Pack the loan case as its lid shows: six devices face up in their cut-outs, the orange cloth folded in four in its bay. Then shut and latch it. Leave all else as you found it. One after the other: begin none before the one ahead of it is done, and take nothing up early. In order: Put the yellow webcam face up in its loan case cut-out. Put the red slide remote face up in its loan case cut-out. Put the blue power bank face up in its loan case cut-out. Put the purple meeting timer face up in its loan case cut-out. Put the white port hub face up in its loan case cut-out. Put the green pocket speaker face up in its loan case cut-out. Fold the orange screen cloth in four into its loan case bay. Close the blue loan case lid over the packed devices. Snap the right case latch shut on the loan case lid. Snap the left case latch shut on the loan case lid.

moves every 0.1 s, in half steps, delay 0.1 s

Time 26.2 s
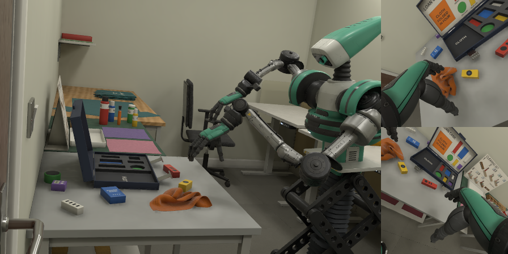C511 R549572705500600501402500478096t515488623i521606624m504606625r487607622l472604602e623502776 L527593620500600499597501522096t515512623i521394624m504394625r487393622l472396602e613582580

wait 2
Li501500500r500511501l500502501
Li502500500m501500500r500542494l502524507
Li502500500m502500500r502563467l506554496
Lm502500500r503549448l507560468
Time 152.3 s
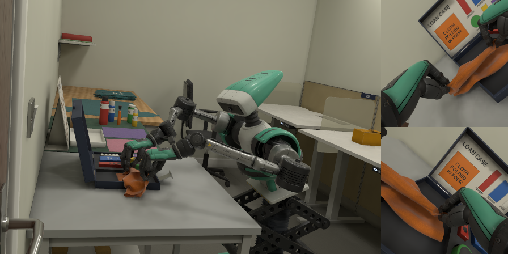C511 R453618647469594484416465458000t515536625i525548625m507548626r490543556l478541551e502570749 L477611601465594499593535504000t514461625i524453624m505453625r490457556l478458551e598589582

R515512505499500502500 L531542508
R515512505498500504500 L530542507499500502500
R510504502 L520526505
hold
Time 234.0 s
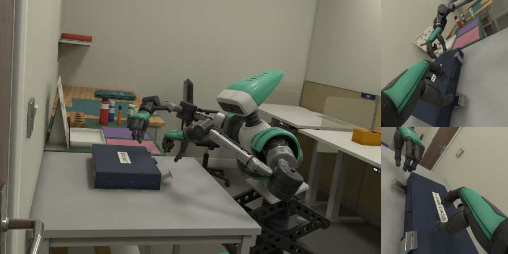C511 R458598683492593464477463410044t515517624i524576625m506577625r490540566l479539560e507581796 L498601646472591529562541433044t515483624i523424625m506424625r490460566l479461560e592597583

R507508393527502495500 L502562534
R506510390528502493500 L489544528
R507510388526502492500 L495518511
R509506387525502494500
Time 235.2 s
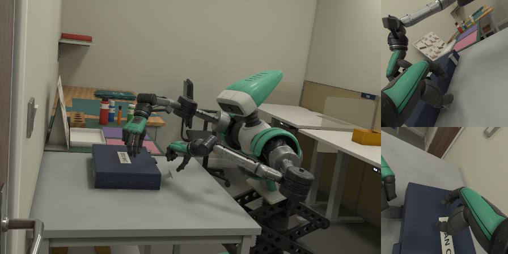C511 R460601645499600497474496404044t515517624i524576625m506577625r490540566l479539560e504568743 L499611652468588535560547435044t515483624i523424625m506424625r490460566l479461560e601596582

L500502500
R500500500
hold
hold
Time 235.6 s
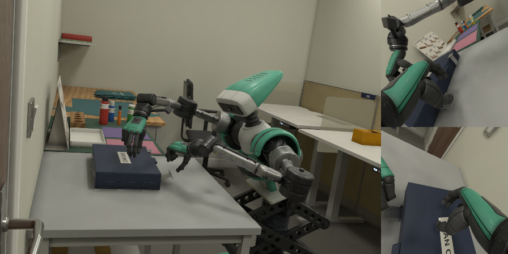C511 R460601645499600497474496404044t515517624i524576625m506577625r490540566l479539560e504568742 L499611652468588535560547435044t515483624i523424625m506424625r490460566l479461560e601596582

hold
R497514505 L491526500
R496530509 L483550499500498500500e490510502
R492538512 L473550496e484512501
R495534511 L469524494e477516502
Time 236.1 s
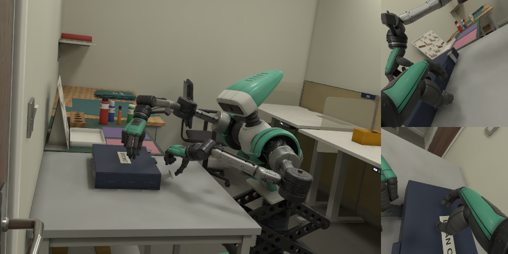C511 R460604646499600497473496404044t515517624i524576625m506577625r490540566l479539560e503570744 L498616651468588534560547435044t515483624i523424625m506424625r490460566l479461560e600598582

R497530507 L474496494
R498524504 L480472495
R500520500 L478462494
R500528500 L475464492t498499500
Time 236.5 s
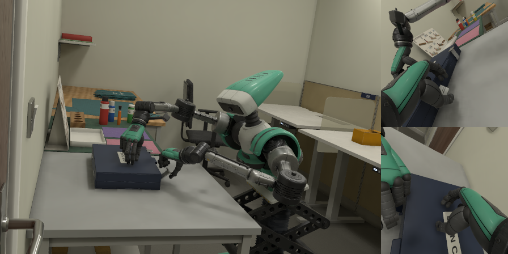C511 R459609647499600496474496404044t515518624i524576625m506577625r490540566l479539560e502572746 L492617650468588534560547436044t516483625i523424625m506424625r490460566l479461560e596600583

L471468491
R498528499t501499501 L471474491
Rt501498502 L472484493
L474494494
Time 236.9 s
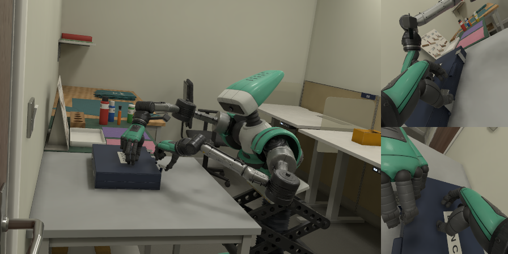C511 R459610647499600497473497404043t514519623i524576625m506577625r490540566l479539560e502572746 L487610649468588534560547436044t515483625i523424625m506424625r490460566l479461560e589601583

L477500493
Rt502497501 L475502492
L473502492
Rt503496501 L471502491t493495499
